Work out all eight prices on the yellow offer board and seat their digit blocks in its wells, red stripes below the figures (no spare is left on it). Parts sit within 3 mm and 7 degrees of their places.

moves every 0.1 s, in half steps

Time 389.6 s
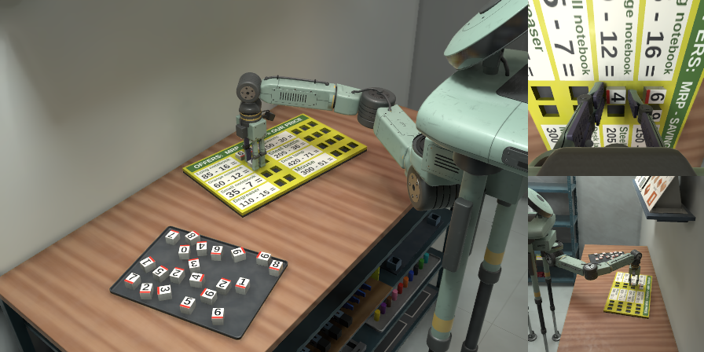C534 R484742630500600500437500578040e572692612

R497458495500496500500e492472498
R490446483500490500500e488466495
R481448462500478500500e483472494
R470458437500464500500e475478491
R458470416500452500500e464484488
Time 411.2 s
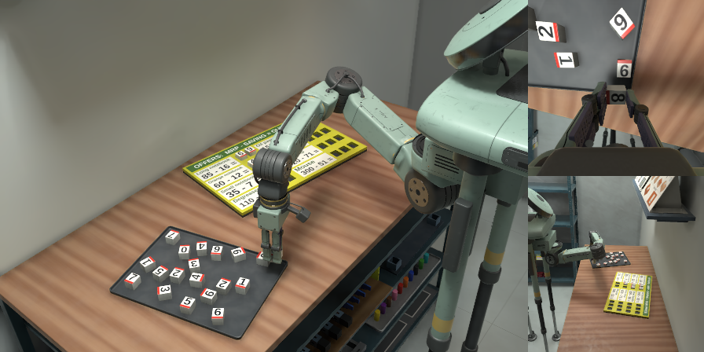C534 R498734519499600500535500594031e546668596

R503458583499476498500
R503472608499470498500
R503486622502466499500
R503494629503464501500e586528539
R503498629503462501500e582528532
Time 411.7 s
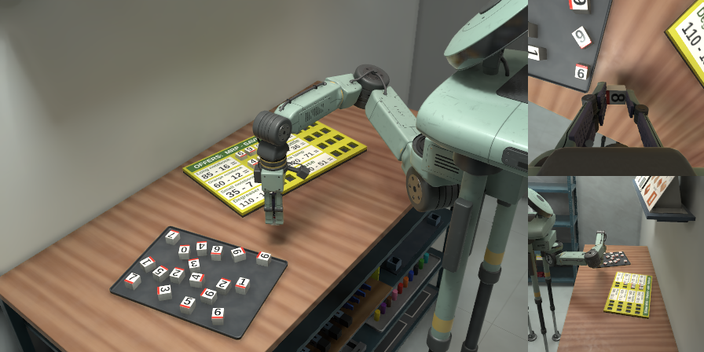C534 R499727547500600499509501600031e566674608

R503500629502462499500e574528526
R504502626502464499500e563526518
R504502626502464499500e556528515
R503500624503464501500e547526511
R501500625503464501500e541518507
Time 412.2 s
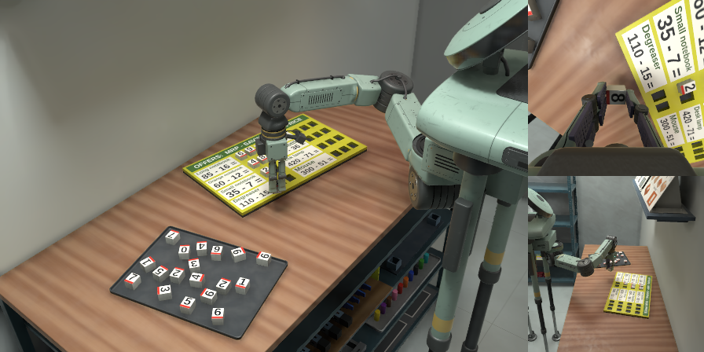C534 R500727580500600499476501597031e583682613

R503502629503462501500e537514505
R504508626503462501500e527516503
R502512627503464501500e520516503
R502522615502468499500e508516502
R502532599502472499500e504522503
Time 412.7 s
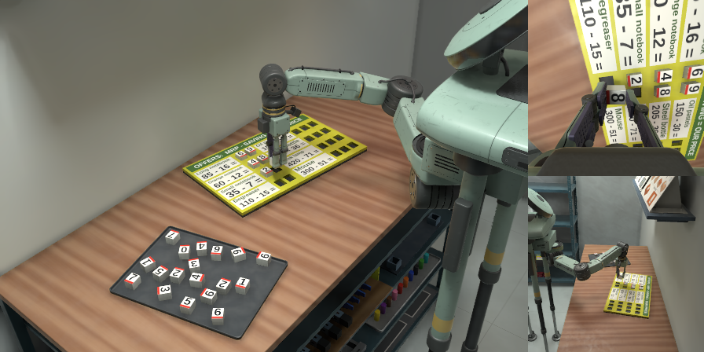C534 R501729613500600499446501584031e589686614

R499542569503478501500e505520502
R498544542503486501500
R497530520
R497512506501498502500
hold
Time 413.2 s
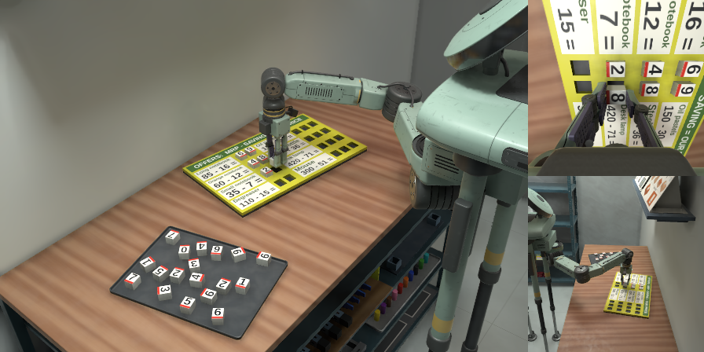C534 R501737624500600500437500578031e590690614

hold
hold
R499504498
R499508498
R499512498
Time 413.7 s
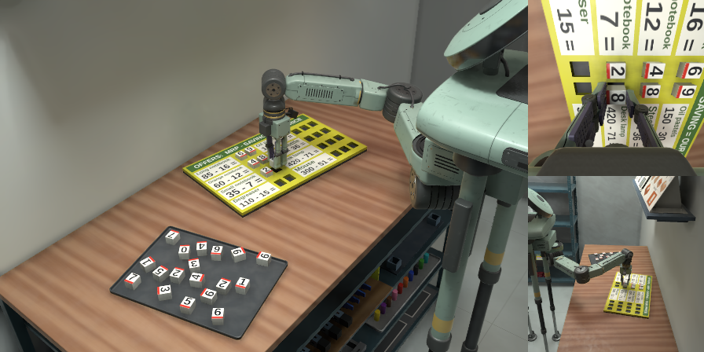C534 R501739624500600500437500578031e590691614

R500512500
R500512500
R500512500
R500512500
R500512500
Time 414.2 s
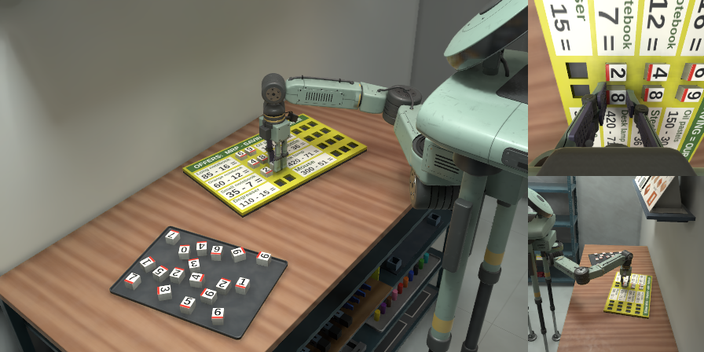C534 R501742624500600500437500578031e590693614

R500512500
R500512500
hold
hold
R500502500500500500510
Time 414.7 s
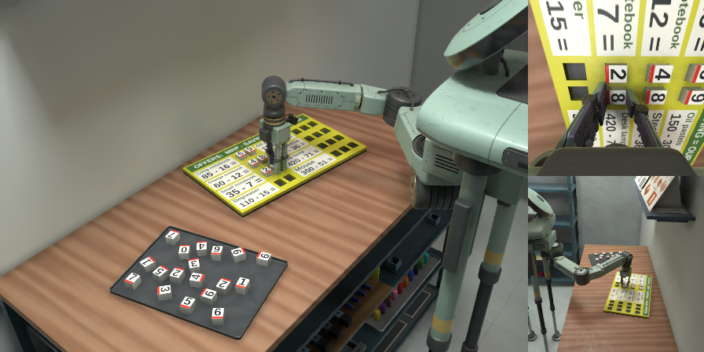C534 R501743624500600500437500578031e590694614

R500502500499500498509
hold
R500500500500500500500
R500496500
R500482500
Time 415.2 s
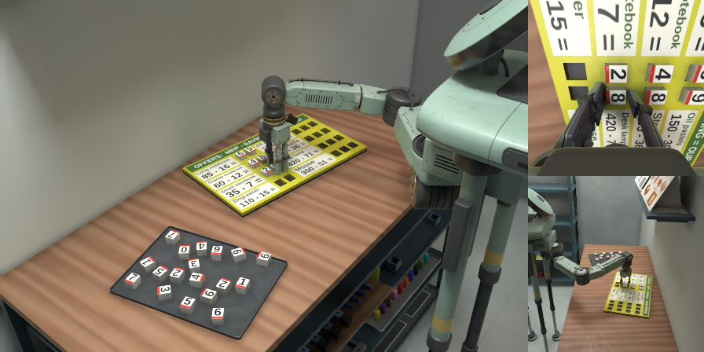C534 R501743624500600500437500578040e590694614

R498466497
R495452487500504500500e490468499
R489446472500508500500
R474452446500514500500
R463466417500520500500
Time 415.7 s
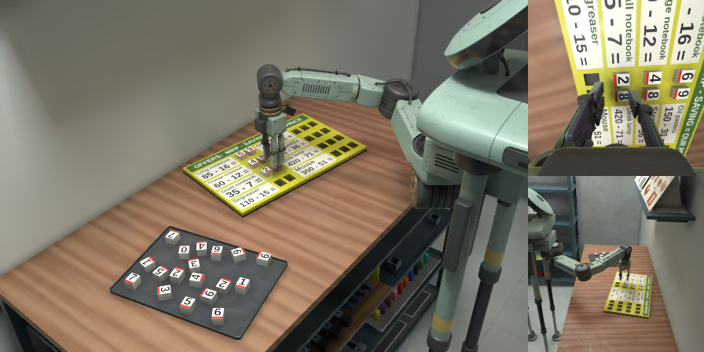C534 R497731615500600500443500582040e587688614

R453478395500526500500e450478493
R448486382500530500500e440478490
R447494376500532500500e429486487
R447498376498532501500e424488483
R445500375498532501500e421484477
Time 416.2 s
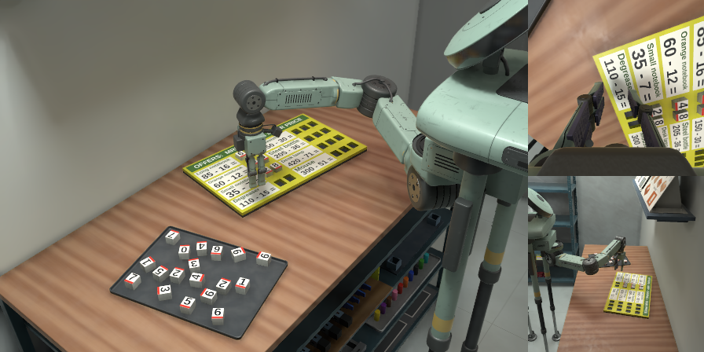C534 R483729584500600500468500595040e571683611

R444500373498532501500
R447500379500532500500
R447500379500532500500e410488458
R447504379498532501500e412490453
R447512379498532501500e413490446
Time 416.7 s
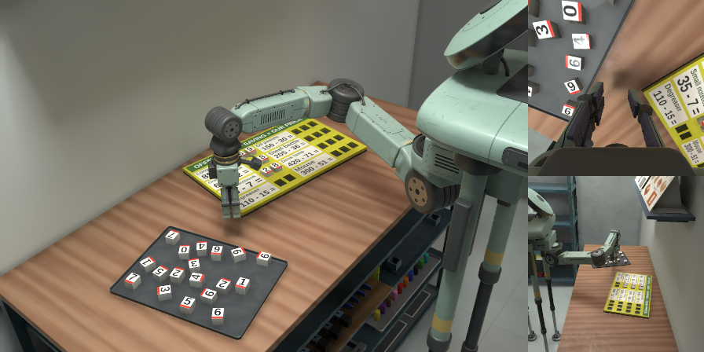C534 R469729551500600500497500600040e547680600

R453524391498528501500
R458532404498524501500
R470542430498518501500
R481544458500512500500
R493530483
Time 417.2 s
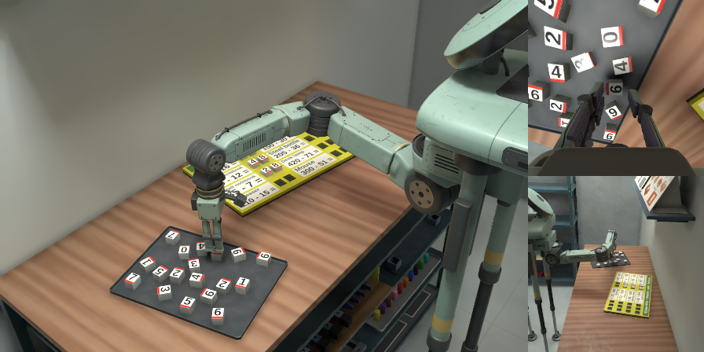C534 R461739532501600500514499599040e531682589

R497512495
hold
hold
R501510502e504496503
R500520500
R500524500
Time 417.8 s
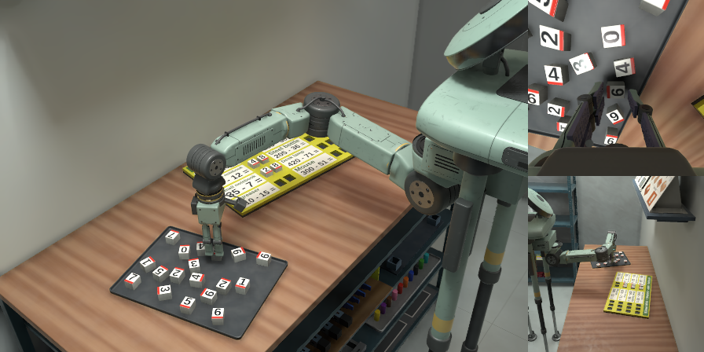C534 R461741532501600500514500599040e530683589

R500522500
R500516500
R500510500498500501485
hold
hold
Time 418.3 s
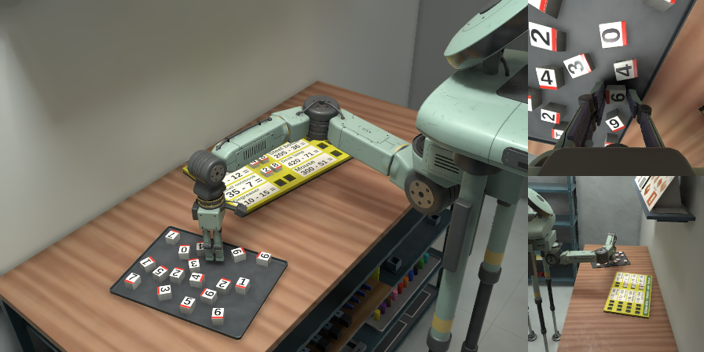C534 R461745532500600499514500599035e531686589

R500500500
hold
hold
R500496500500500500493
R500480500500500500504
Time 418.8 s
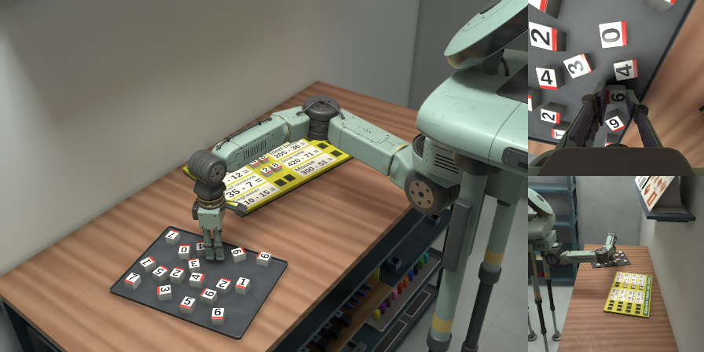C534 R461745532500600499514501599031e531686589

R501462502
R507444512502496499500
R516434528502492499500e523464512
R532442553500484500500e545470532
R545456578500476500500e566484548
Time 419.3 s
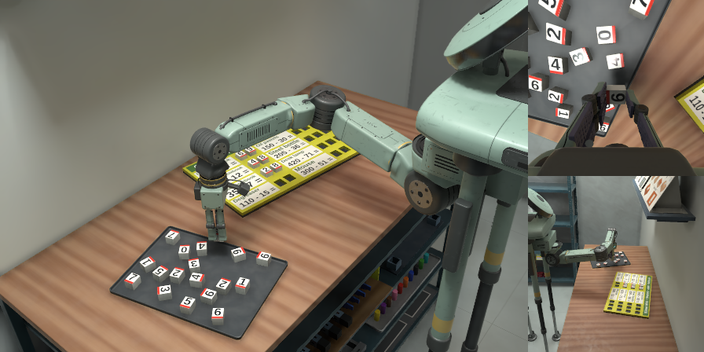C534 R464731538500600500507500600031e536679593

R557472599500468500500e582498557
R564484611499464498500e592508559
R567494616499464498500e596514554
R568498618502464499500e600514548
R568502618502462499500e600518541
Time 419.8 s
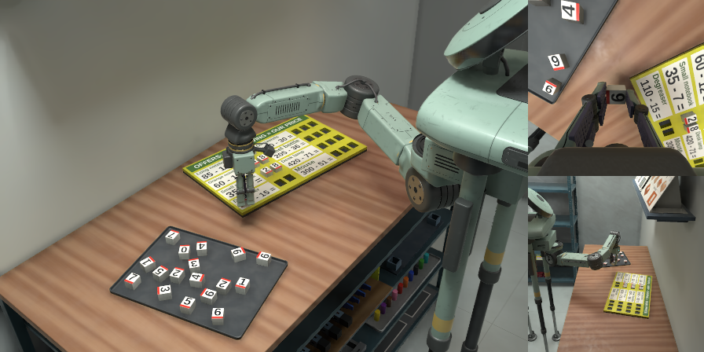C534 R481727566499600500476500597031e560681607

R567502616502462499500e597514531
R568506615501462497500e601492522
R567512614502464499500e597488515
R561520606500466500500e586508512
R552532590500470500500e568522508
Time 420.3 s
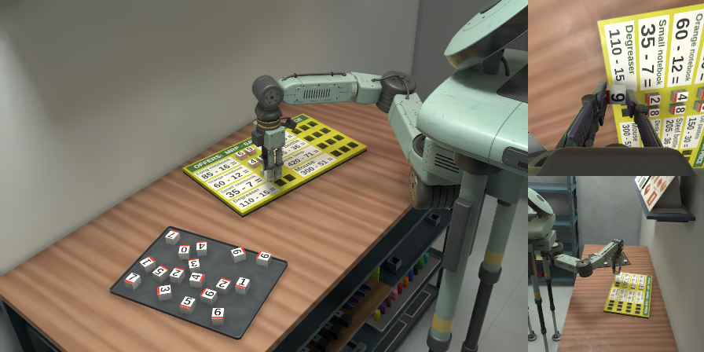C534 R498729596499600500446500584031e586683613

R535542563502480499500
R521542538502488499500
R509528516
hold
R500500500
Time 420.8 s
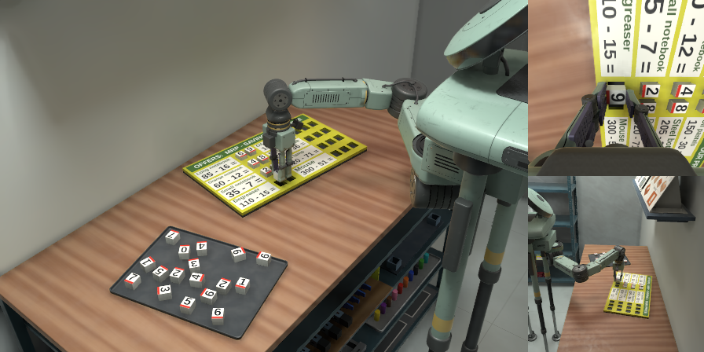C534 R504738606500600500437500578031e593688614

R500498500
hold
hold
R500502500
R500508500
R500512500500498500500
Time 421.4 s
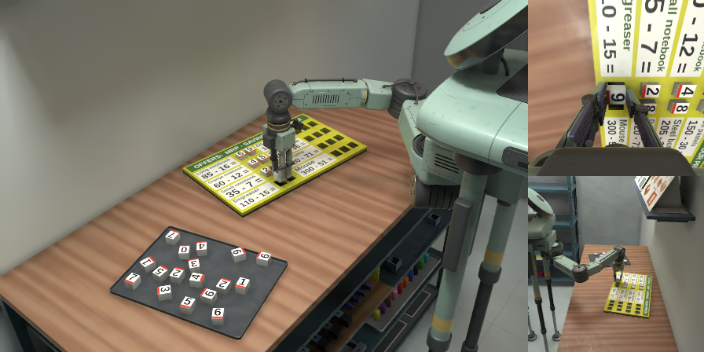C534 R504738606500600500437500578031e593688614

R500512500
R500510500
R500512500
R499512498
R499512498
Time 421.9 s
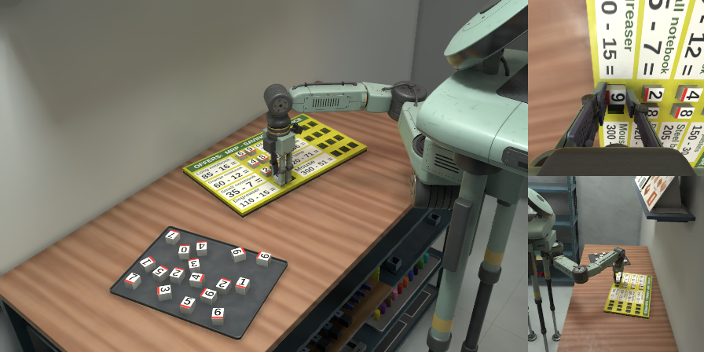C534 R504741606500600500437500577031e593690614

R500512500
R500512500
R500508500
R500504500
hold
hold
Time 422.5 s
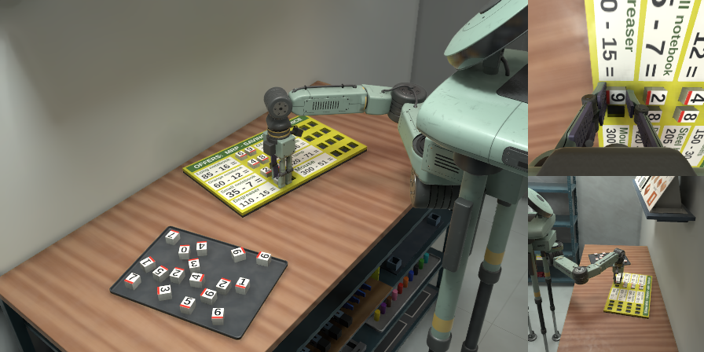C534 R503743606500600500437500577031e593691614

R500502500500500500510
R500502500500500500509
hold
hold
R500490500
